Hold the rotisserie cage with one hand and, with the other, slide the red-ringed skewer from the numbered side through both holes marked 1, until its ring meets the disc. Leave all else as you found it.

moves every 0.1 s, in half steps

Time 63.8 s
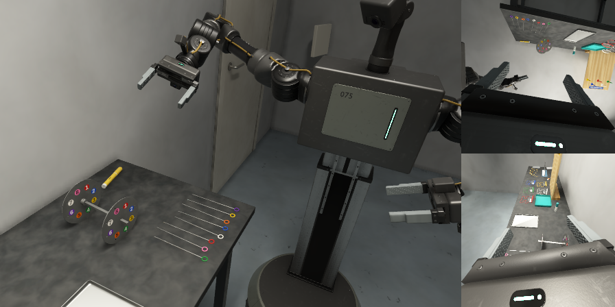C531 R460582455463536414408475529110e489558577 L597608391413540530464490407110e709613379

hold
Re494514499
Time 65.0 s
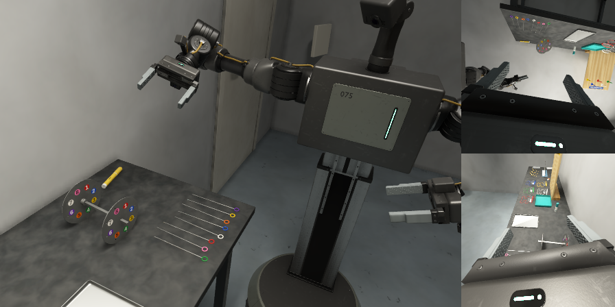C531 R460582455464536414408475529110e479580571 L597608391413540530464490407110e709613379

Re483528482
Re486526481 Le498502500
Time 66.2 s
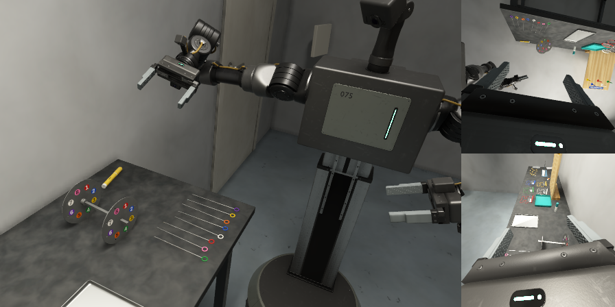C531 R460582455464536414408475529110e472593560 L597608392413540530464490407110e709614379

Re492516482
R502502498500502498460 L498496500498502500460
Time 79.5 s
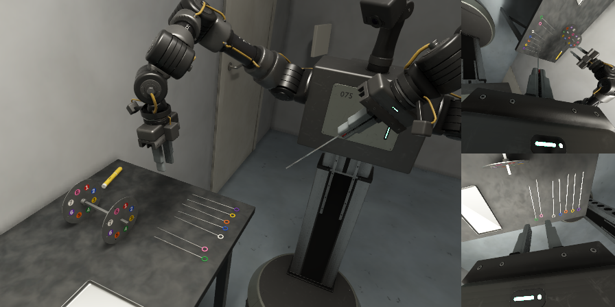C531 R466619427513599502538494592029e477537485 L564573401449579534415447496003e661537379

R395548522493506515500e466550523
R393546521491506514500e467552521
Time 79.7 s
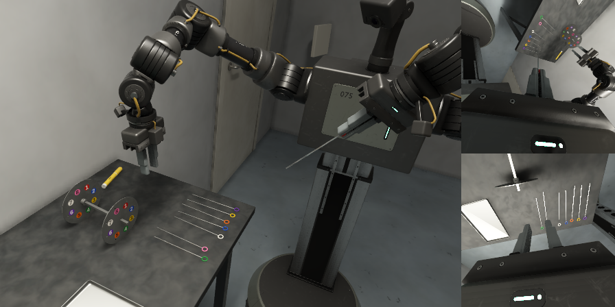C531 R456624429508600499540498591029e473542487 L564573401449579534415447496003e661537379

R393546521491508512500e473548519
R397548522493508513500e475554513
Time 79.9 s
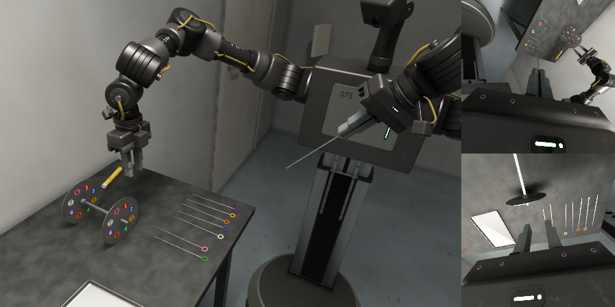C531 R445629431504600496543502590029e471547488 L564573401449579534415447496003e661537379

R404556518493506513500e476562507
R415566512494506511500e478568499
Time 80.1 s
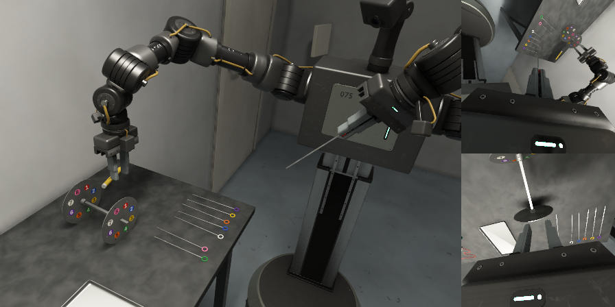C531 R434634433500600494545506589029e468554489 L564573401449579534415447496003e661537379

R431576507496504507500e484568490
R446584502497502505500e487570483
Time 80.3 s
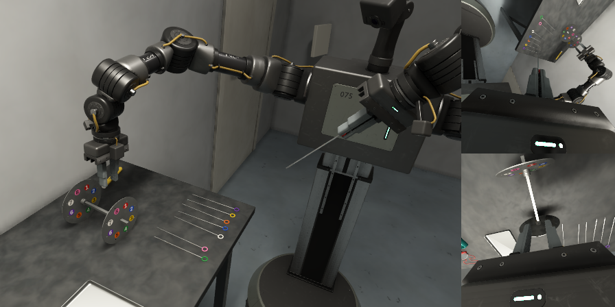C531 R427642435497600492546508589029e466561488 L564573401449579534415447496003e661537379

R464580498e492566482
R476568497
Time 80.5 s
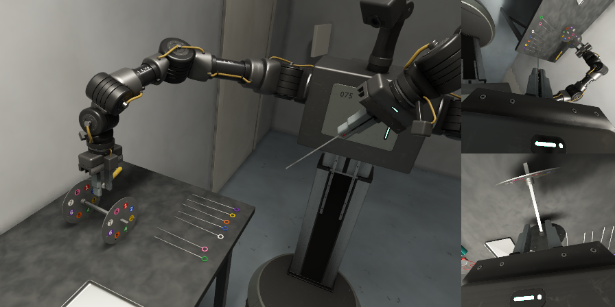C531 R423651435496600492546509588029e465568486 L564573401449579534415447496003e661537379

R489542495
R497518497
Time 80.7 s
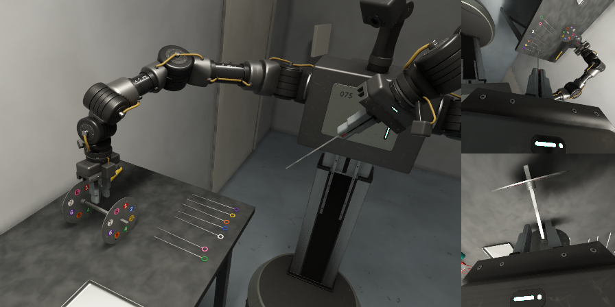C531 R421656434496600492546509588029e465571484 L564573401449579534415447496003e661537379

L502498500
hold
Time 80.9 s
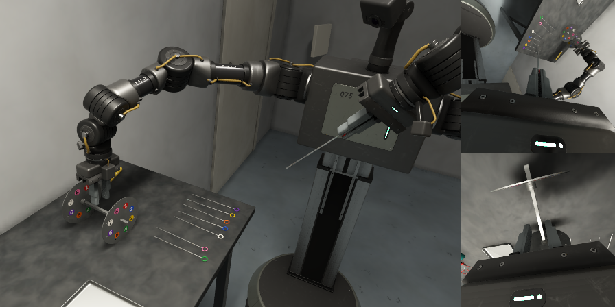C531 R421656434496600491546510588029e465572484 L564573401449579534415447496003e661537379

hold
R498528498
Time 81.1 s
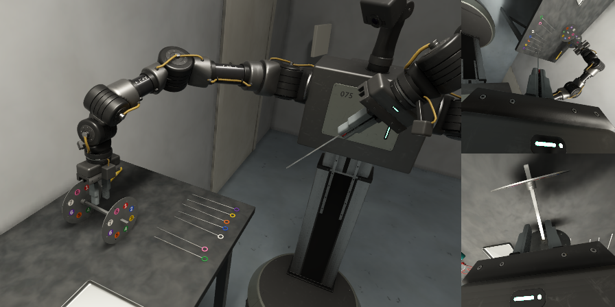C531 R421656434496600491546510588029e465572484 L564573401449579534415447496003e661537379

R498554498500502500500e497540493
R498558498
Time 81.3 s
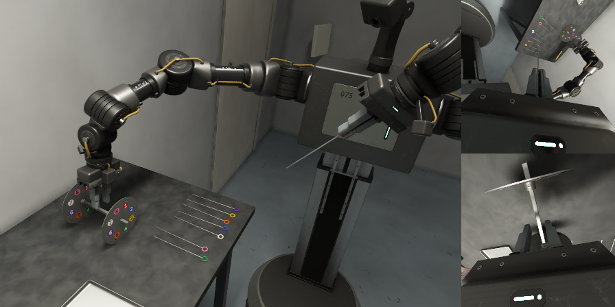C531 R421661434496600491546510588029e465575483 L565573401449579534415447496003e661537379

R498544498
R498522498
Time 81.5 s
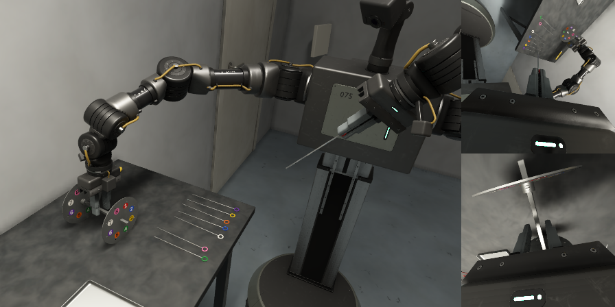C531 R420666434496600492547509588029e465579482 L564573401449579534415447496003e661537379

R502506498500500502500
R502498500
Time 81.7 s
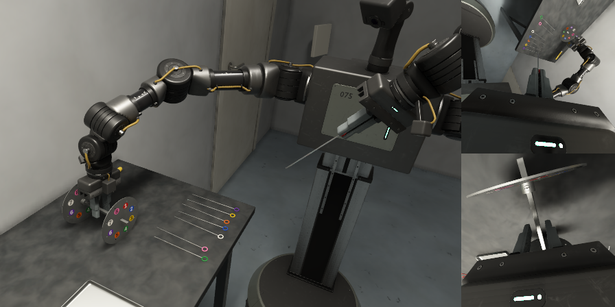C531 R421667434495600491547510588029e465579482 L564573401449579534415447496003e661537379

hold
hold
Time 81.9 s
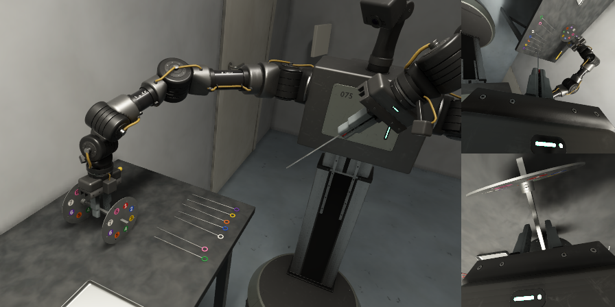C531 R421667434495599491547510588029e465579482 L565573401449579534415447497003e661537379

R500500500500500500471
R500500500
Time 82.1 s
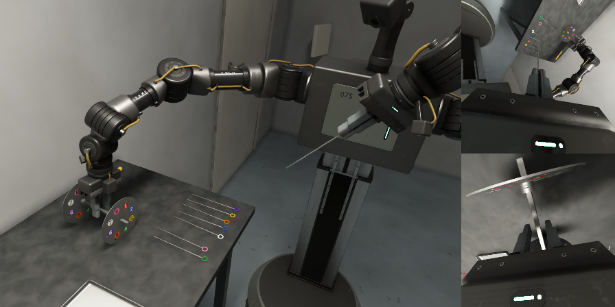C531 R420667434495599491547510588029e465579482 L564573401449579534415447496003e661537379

hold
hold
hold
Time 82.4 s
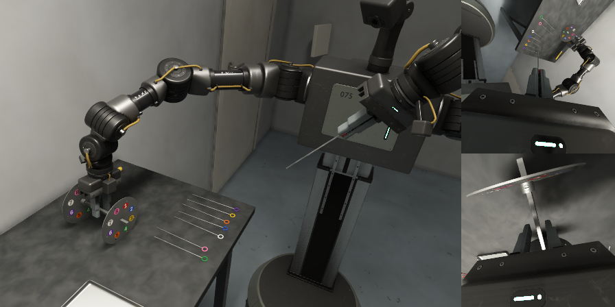C531 R420667434495599491547510588029e465579482 L564573401449579534415447496003e661537379

hold
hold
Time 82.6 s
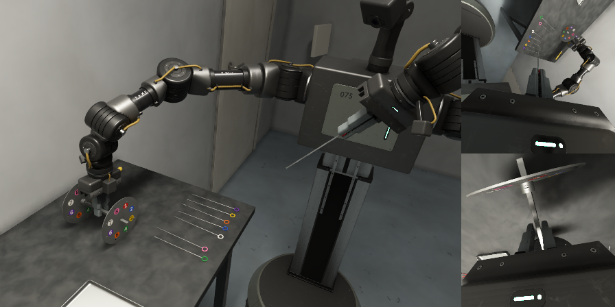C531 R420667434495599491547510588009e465579482 L564573401449579534415447496003e661537379

hold
hold
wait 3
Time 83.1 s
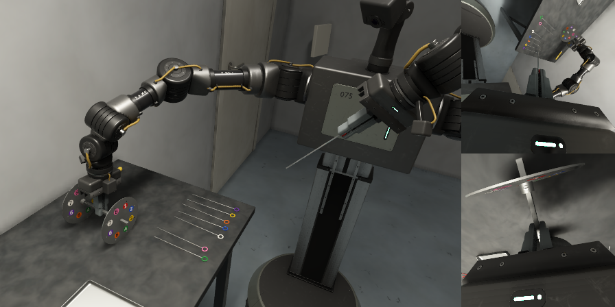C531 R420667434495599491547510588008e465579482 L564573401449579534415447496003e661537379

R506466499
R513432497
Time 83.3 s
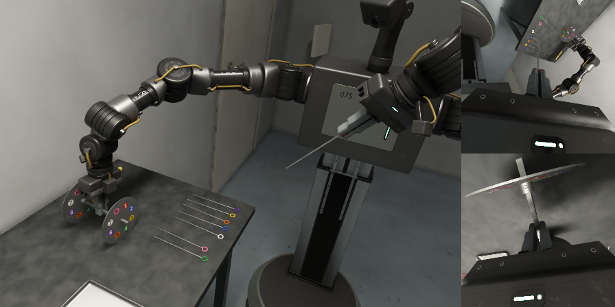C531 R421666434495600492547510588008e465578483 L564573401449579534415447496003e661537379

R528402494498500498500
R548396494497500493500
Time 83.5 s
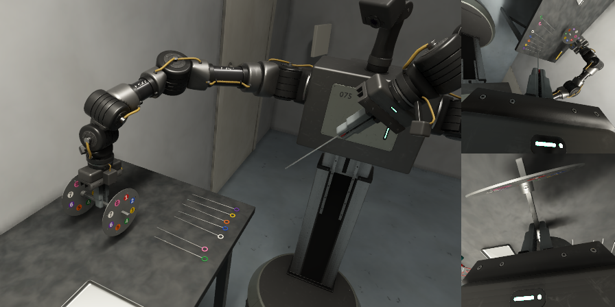C531 R423657433495600491547510588008e465573485 L564573401449579534415447496003e661537379

R576410490495500485500
R597436487495500478500e497466534
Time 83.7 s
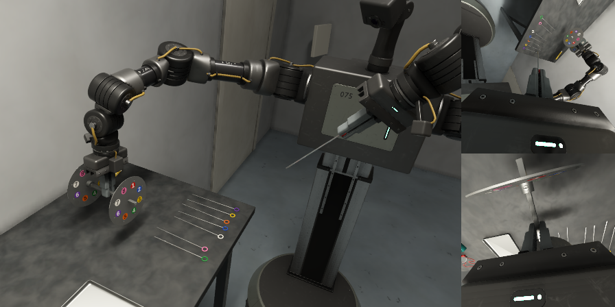C531 R430647432500599490547509588008e465568489 L564573401449579534415447496003e661537379

R612468484493500474500e495476540
R619488481492500472500e494492538
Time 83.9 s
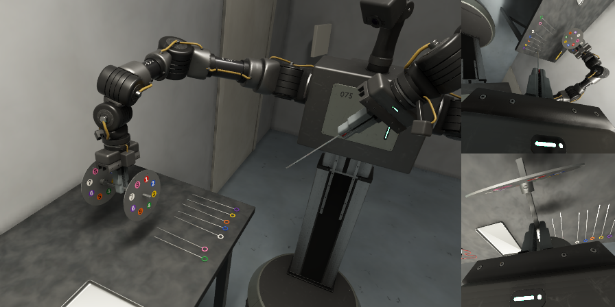C531 R441643431508599487548507587008e464565493 L564573401449579534415447496003e661537379

R625498482490500471500
R627498483490498471500
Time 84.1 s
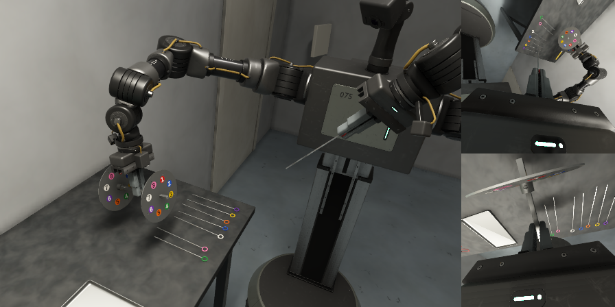C531 R453644429518597484549505587008e463566496 L564573401449579534415447496003e661537379

R627498483490498469500
R627498481490500469500
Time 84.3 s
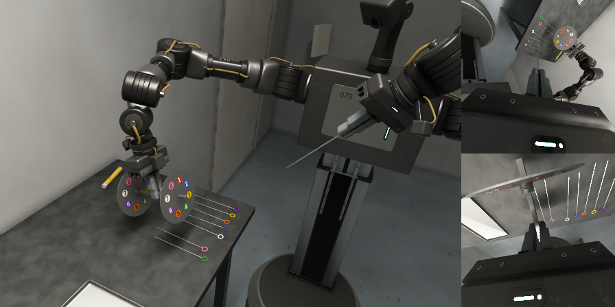C531 R466644427527594481549503587008e462569499 L564573401449579534415447496003e661537379

R625498482490500469500
R623498482490498469500
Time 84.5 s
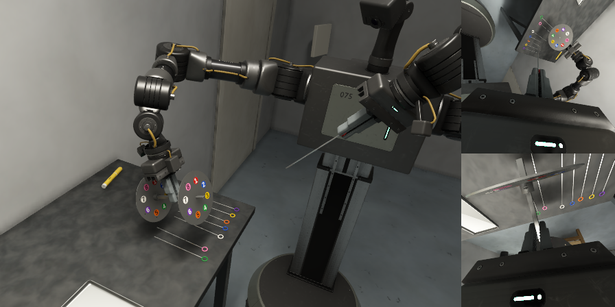C531 R479644425537591478549501587008e461572501 L564573401449579534415447496003e661537379

R625498482490498469500
R625498482490500469500
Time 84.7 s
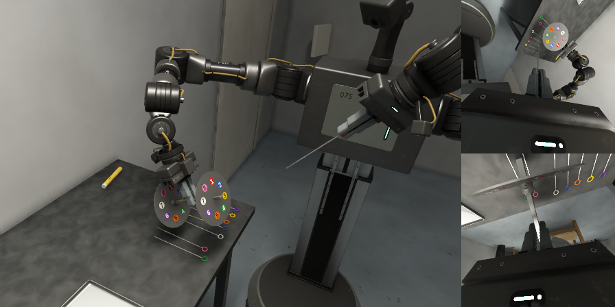C531 R492644423546585476548498587008e461575502 L564573401449579534415447496003e661537379

R623496482490500471500
R623496482490500471500e501528496
